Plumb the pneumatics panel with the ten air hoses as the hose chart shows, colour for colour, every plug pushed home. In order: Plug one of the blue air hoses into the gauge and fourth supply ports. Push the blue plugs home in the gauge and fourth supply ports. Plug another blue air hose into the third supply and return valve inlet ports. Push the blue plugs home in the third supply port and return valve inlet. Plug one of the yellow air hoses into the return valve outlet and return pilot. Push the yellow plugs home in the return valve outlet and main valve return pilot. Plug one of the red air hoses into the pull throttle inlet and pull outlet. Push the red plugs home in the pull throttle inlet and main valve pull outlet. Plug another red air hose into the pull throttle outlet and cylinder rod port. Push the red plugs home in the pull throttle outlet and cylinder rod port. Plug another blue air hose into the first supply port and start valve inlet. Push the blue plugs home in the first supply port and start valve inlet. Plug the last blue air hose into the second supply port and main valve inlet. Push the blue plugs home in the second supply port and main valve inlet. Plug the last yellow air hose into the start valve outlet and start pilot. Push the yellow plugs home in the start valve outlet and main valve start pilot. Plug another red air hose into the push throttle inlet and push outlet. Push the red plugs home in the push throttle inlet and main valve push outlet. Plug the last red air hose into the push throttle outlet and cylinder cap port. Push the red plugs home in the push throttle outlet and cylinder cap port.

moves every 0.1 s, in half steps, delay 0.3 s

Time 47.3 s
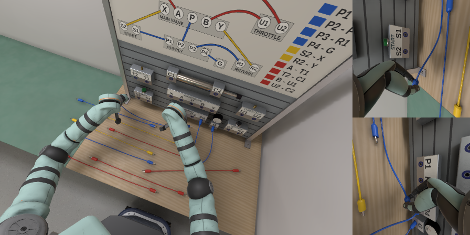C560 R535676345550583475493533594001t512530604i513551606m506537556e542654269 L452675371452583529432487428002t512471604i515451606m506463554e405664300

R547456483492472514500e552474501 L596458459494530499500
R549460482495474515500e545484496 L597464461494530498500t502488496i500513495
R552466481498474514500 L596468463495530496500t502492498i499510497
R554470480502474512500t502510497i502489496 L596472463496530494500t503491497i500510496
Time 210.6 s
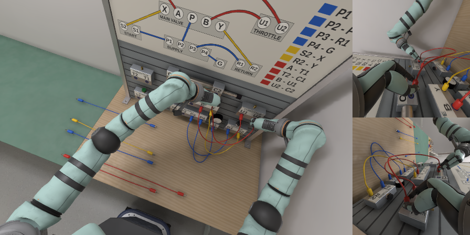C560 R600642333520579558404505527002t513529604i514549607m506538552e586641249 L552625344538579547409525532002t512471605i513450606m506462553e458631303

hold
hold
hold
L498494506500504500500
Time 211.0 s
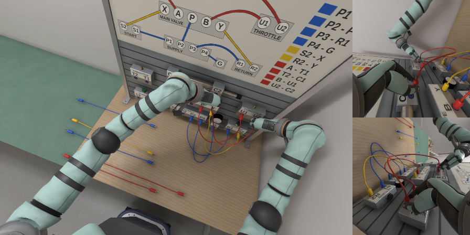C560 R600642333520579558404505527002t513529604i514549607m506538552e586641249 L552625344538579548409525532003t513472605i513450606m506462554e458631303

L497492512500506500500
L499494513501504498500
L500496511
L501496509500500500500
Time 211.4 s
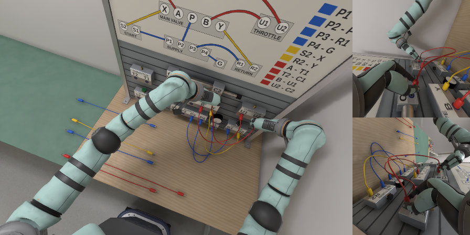C560 R600642333520579558404505527002t513529604i514549607m506538552e586641249 L552625345539579547409525535003t513472605i513450606m506462554e459629303

L501498509
L499498508
L499498506
L498498504
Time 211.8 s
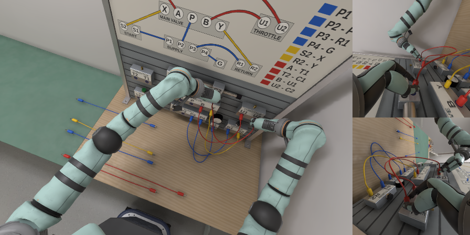C560 R600642333520579558404505527002t513529604i514549607m506538552e586641249 L553624348540579546410525535003t513472605i513451606m506462554e460627302

Lt500489496
Lt500488496i502510497
Lt500487496i502512496
Lt500485495i503515495m500500499
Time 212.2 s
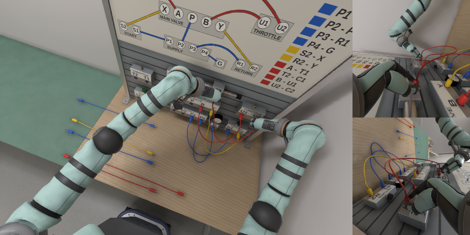C560 R600642333520579558404505527002t513529604i514549607m506538552e586641249 L553624348540579546410525535002t514471605i513450606m506462554e461626302

L498498506t500484494i502516494
L500498511i502516494
Rt499517494i503478491 L499500513t499485495
L499500513
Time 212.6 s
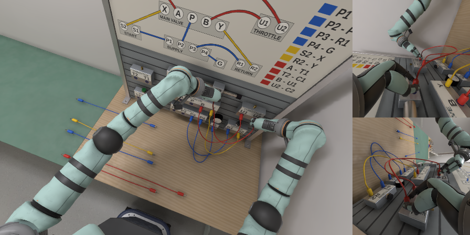C560 R600642333520579558404505527002t513529604i514549607m506538552e586641249 L553624349540579546410525535002t514471605i514450606m506462553e461626302

hold
hold
hold
hold
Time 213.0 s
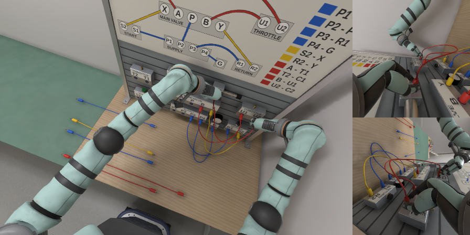C560 R599642333520579558404505527002t513529604i514549607m506538552e586641249 L553624350540579546410525535002t514471605i513450606m506462553e462624301

Rt499515495i502483493 L497500503t498488496i502513496
R496498498t500506498i501493498 L496502500t500495499i501505499
R492500488t500499500i500501500 L492504488t500501500i500499500
R491502476t500499500 L489504476
R490498474t500499500i500502500 L489498471t501502500i500499500
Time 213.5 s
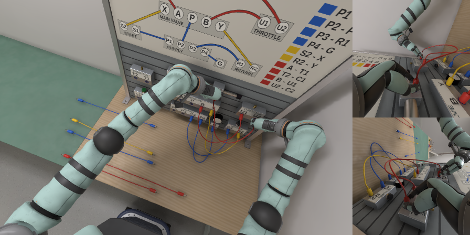C560 R599642333520579558404505527003t513528605i513549607m506538552e586641249 L553624350540579546410525535002t514471605i513450606m506462553e462625301

R491494476t500498500i500502500 L490494474t501502500i500498500
R493494486t501497500i500503500 Lt500503500i499497500m500500501
Rt500498500i499503499m500500502 Lt499501500i499498499m500499503
R496498498t500501500i499501499m500498506 Li500500499m500501505
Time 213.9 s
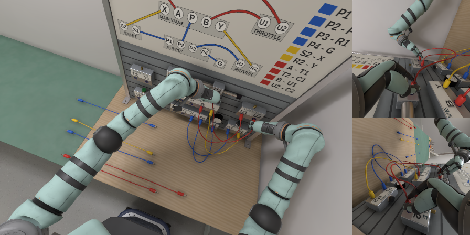C560 R598642330521579558404505527005t513527605i514551607m506538552e589645245 L552625346540579547410525535005t514473605i513448607m506462553e459630303

Rt500504500i500492499m499499510 Lt499496499i501507499m499501508
Rt500506500i500493500 Lt499494500
Rt500506500i501493500 Li501506500
R496496498t500506500i501493499m500500501 Lt500495500i501505500m500500502
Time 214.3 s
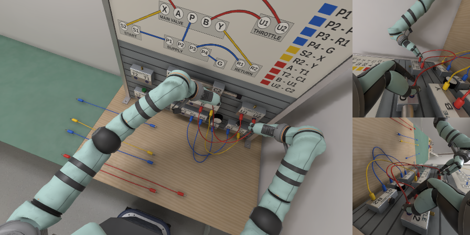C560 R598642329520579558404505527007t513525605i513553606m506537556e589646245 L552625345540579546410525535007t514474605i513447606m506463557e459630303

Rt500505500i501493499 Lt500495500i501505500
Rt500506500i501493498 Lt500494500i501506499
Rt500507499i501493498 Lt500493499i501506498
Rt500508497i501492497 Lt500491499i501507498
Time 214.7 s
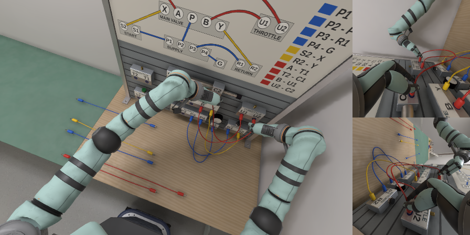C560 R598642329520579558404505527000t513531605i514545606m505537562e589646245 L552625345540579547410525535000t513469605i514454606m505463562e459630303

Rt501518493i503481492m500500498 Lt500492497i501508497
Rt503526488i506473486m500500497 Lt501486494i502515494m500500497
Rt501518493i503481492 Lt501483494i503518493
Rt500514495i502485494m500500497 L496496498
